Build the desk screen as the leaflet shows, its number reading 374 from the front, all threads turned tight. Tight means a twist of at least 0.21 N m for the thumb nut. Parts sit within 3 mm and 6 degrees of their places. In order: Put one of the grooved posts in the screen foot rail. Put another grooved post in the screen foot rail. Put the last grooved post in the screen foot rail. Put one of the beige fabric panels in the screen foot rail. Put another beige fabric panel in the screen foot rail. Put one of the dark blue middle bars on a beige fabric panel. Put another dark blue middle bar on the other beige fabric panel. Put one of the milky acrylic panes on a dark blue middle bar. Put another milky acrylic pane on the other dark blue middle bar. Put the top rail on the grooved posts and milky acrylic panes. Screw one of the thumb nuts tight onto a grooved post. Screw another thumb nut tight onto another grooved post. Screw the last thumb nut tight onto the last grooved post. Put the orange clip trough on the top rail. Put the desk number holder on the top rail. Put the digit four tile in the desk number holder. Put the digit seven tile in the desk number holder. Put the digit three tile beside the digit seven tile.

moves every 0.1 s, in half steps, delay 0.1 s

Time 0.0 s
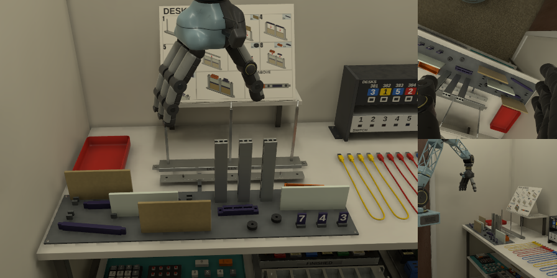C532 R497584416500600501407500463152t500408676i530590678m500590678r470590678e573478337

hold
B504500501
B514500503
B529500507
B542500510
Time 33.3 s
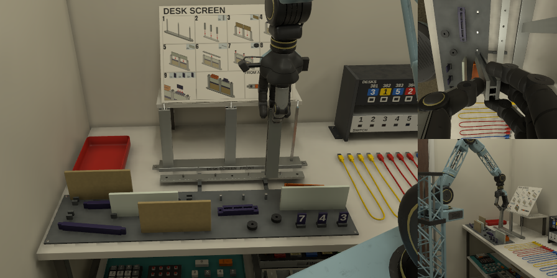C532 R540624485499599510498490599016t500484674i530506674m500524680r470507675e556479392

R554424556t500509497m500481494
R554422556t500509497m500483495r500502501
R554422556t500508497i500502501m500481493
R551424559t500509497i500501501
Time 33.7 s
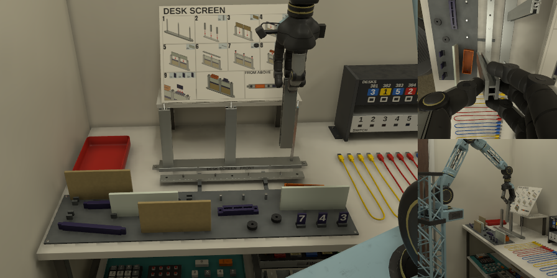C532 R551608496499599510498490599016t500483675i530507675m500523680r470508675e561478392

R547426561
R542430565t500508497m500483494
R535440568m500485495
R520460568t500507497i500501500r500501500
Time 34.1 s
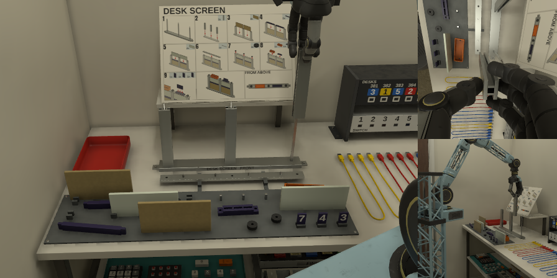C532 R561592509499600510498490599016t500483676i530509676m500522680r470509676e564480395

R506480562
R498496546t500506498
R494502533m500483494
R495502515t500508497
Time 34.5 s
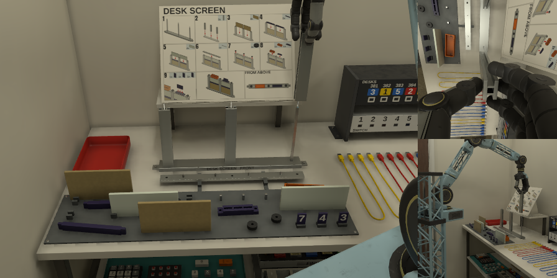C532 R563587521500600509498490600016t500482676i530509676m500522680r470510676e565485404

hold
hold
hold
R500500500
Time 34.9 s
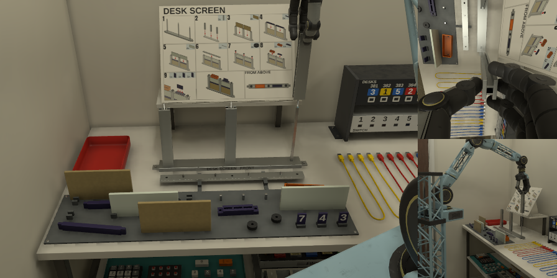C532 R563587523500600510498490599016t500482676i530509676m500521679r470510676e564486406

R501504502
R501506502
R500508500
R500510500
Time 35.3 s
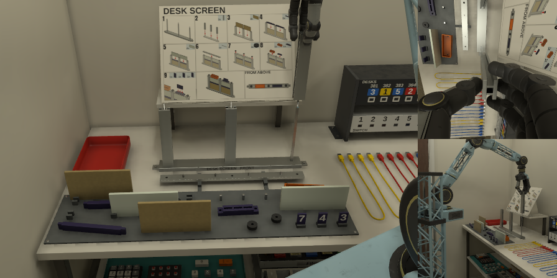C532 R563588524500599510498490599016t500482676i530509676m500521679r470510676e564486406

R500510500
R500510500
R502510499
R499510498
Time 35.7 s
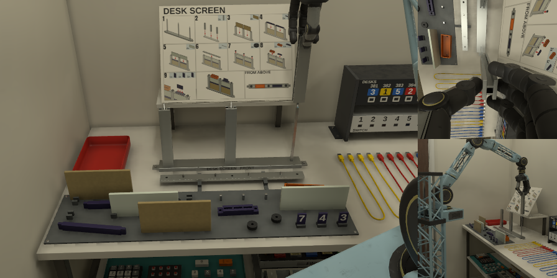C532 R563590524500599510498490599016t500482676i530509676m500521679r470510676e564487407

hold
R500502500
hold
hold
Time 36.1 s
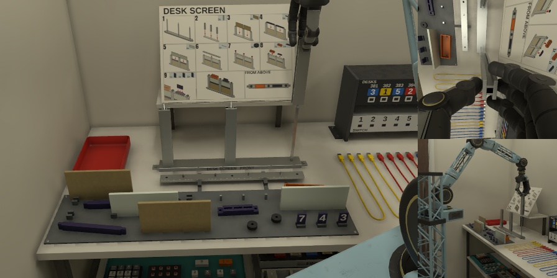C532 R563592524500599510498490599016t500482676i530509676m500521679r470510676e564487407

R500512500
R499526498
R499540498
R500546500
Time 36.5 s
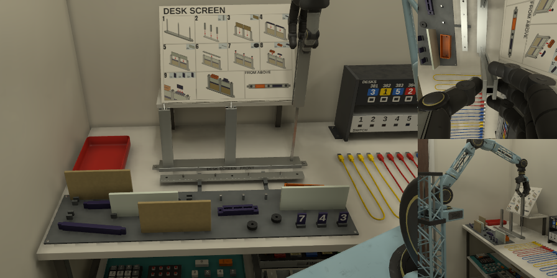C532 R563594524500600510498490599016t500482676i530509676m500521679r470510676e564487408

R500558500
R500570500
R500580500
R500586500
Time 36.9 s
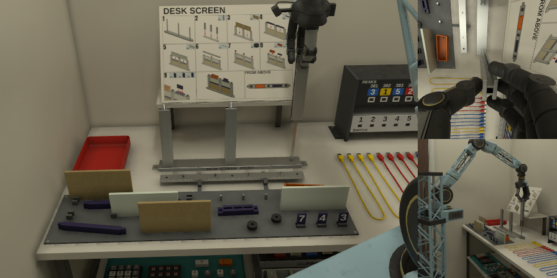C532 R563606524500600510498490599016t500482676i530509676m500521679r470510676e563490412

R500586500
R499586498
R500584500
R500580500
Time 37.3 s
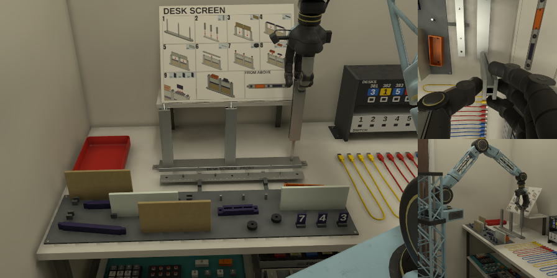C532 R563627524500600510498490600016t500482676i530509676m500521679r470510676e562498421

R499570498
R499556498
R500540500
R502526499
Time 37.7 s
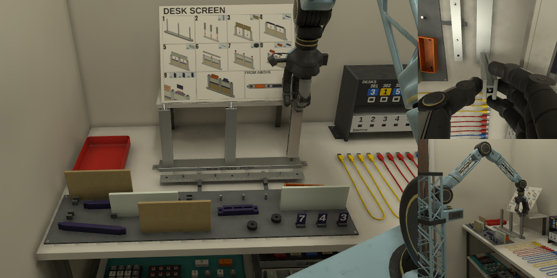C532 R563640524500600510498490600016t500482676i530509676m500521679r470510676e562502425

R502512499
hold
hold
R500502500t500506498m500487495
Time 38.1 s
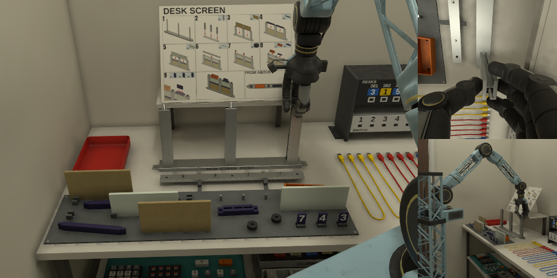C532 R563644524500599510498490599016t500482676i530509676m500521679r470510676e562503427

R500504500t500502500m500496499
R500502500t500499500m500501500
Ri500501500r500501500
R500500500t500499500i500502500m500501500r500502500
R500496500t500499500
R500478500t500497500i500504500m500503500r500504500
R499460498t500493499i500510501m500505499r500509501
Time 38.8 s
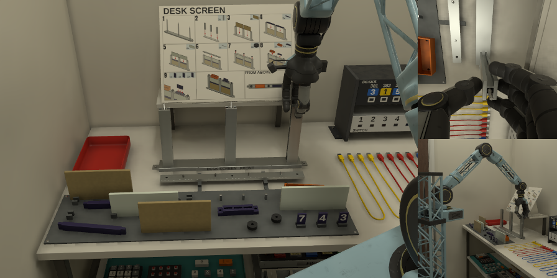C532 R563644524500599510498490599020t500480676i530511676m500524680r470512676e562503427

R498446494t500491500i500513502m500505499r500512502
R492444490t500494500i500511502m500502499r500511502
R474454474t500497500i500507501m500499499
R453468455
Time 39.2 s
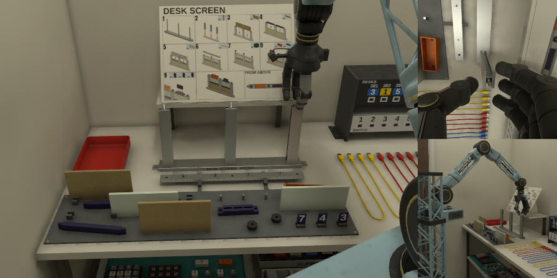C532 R562634523500599510498490599032t500473676i530522678m500528679r470522678e562498422

R433486439i500502500r500502500
R425500429
R422512426
R420516427
